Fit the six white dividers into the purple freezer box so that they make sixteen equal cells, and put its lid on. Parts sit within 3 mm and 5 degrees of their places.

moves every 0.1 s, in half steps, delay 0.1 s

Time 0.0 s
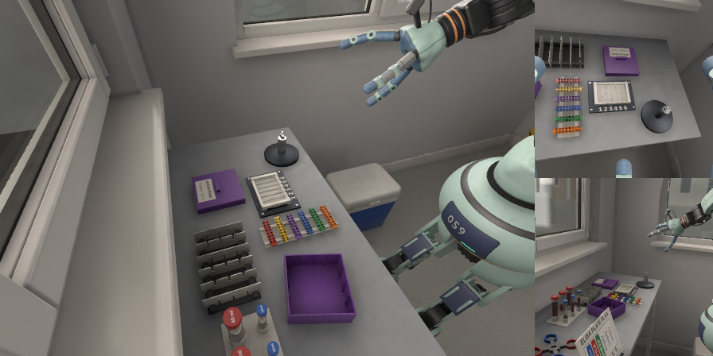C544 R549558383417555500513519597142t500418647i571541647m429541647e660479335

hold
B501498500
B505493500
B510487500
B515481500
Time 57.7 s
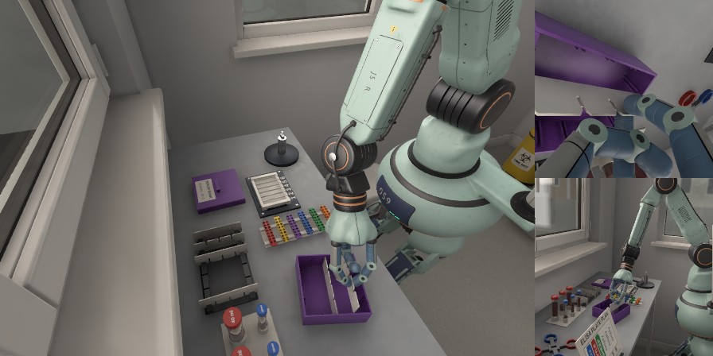C544 R541627305508584447504447416014t500528601i507504647m493504647e563493357

R499514503493500499500
R499516503
R501522502
R500528500
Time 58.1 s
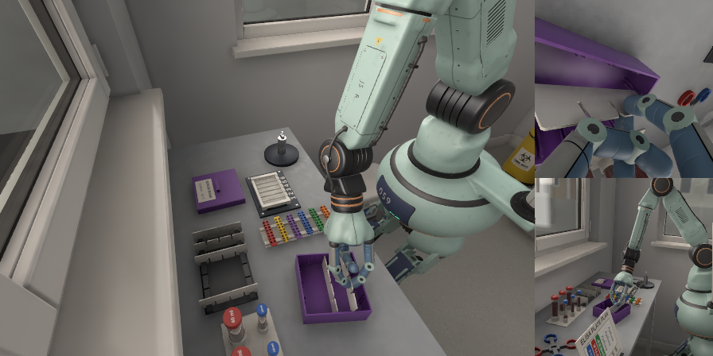C544 R541630306509582443503443418015t500529600i507504648m493505647e559496357

R502534499t500497503i499499498m500499500
R501542497t500492508i498498497m499497500
R498526496t500496504i497498496m499496500
R500514500t500500499i496498496
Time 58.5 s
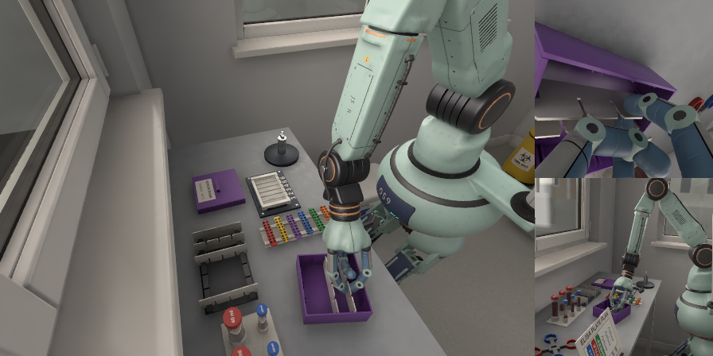C544 R541637306509582444503444417013t500526602i508504646m492503647e555500354

Ri496499497m501499499
Rt500502497i496500499m503501499
R500500500
hold
hold
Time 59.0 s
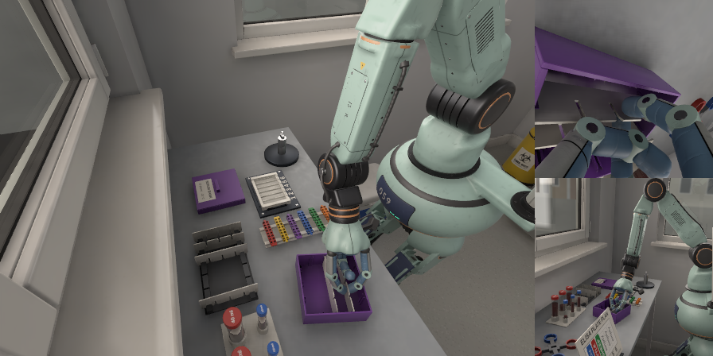C544 R541638306508582444503443418013t500527600i506503645m491502647e553502354

R498502501
hold
R498504501
R498504501
R500504500
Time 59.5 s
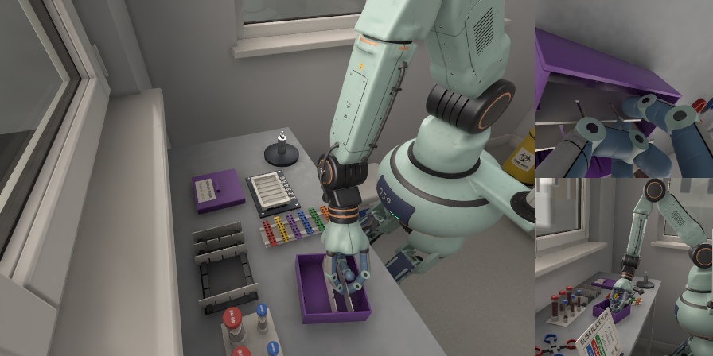C544 R541638306508582444503443418013t500527600i506503645m491503647e552502353

hold
hold
hold
Rt500501501i509505499m492505500
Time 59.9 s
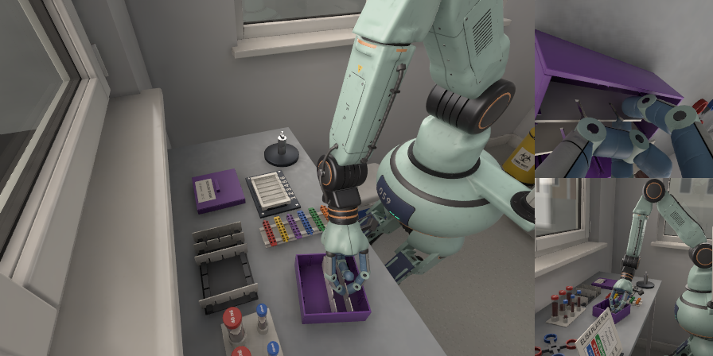C544 R541639306508582444503443418013t500527600i506503645m491503647e552503353

Rt500501502m491505500
Ri509505499m491505499
Rt500500502i508505501m497502500
Ri507503503m499500501
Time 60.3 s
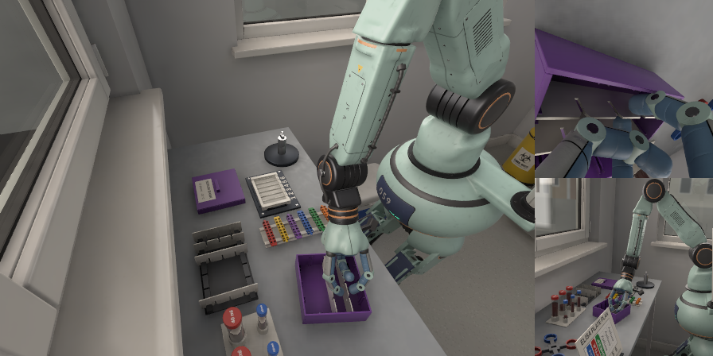C544 R541639306508582444503443418024t500528601i513508644m485507646e552502353

Ri505501504m502499502
Rt500500499i499496503m504496502
Rt500500498i495493501m504494501
Ri493491500m504494500
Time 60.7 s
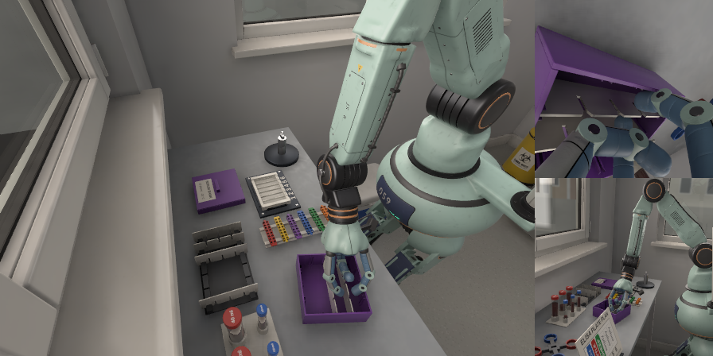C544 R541639306508582444503443418026t500528603i516510646m486508647e552502353

Ri491491498m500499499
Rt500500501i493494496m497503498
Ri500502498m492507499
Ri505507499m494506499
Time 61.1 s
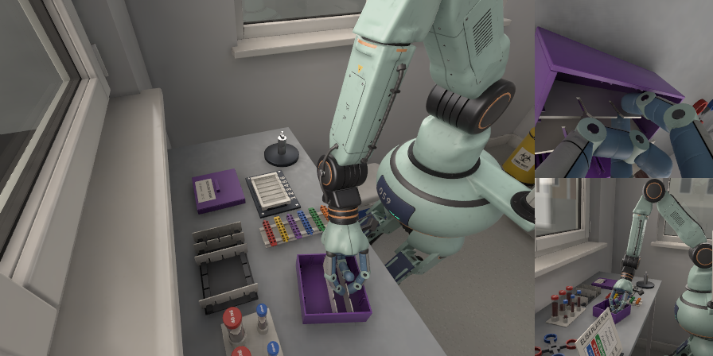C544 R541639306508582444503443418016t500528601i509501646m489503647e552503353

R500496500t500500501i507508501m498502500
R498478501i506506502m502499501
R498456501498504501500
R487448506494514501500t500500499i501501501m502499500
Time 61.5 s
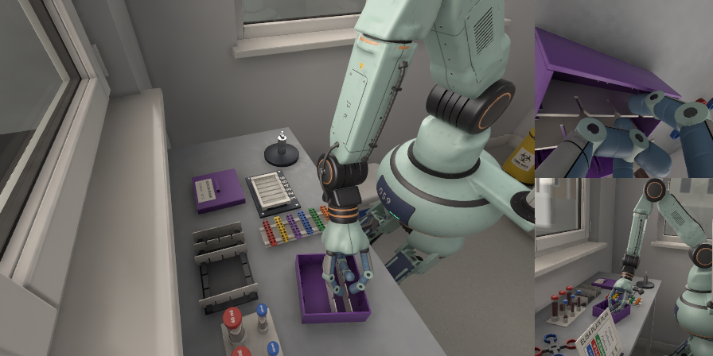C544 R541637306508582444503443418024t500528602i513507645m484508647e554501354

R475452512489524501500t500500498
R460468519487530500500i499499501
R450482525487532502500m500501500
R444494527488532503500t500500501
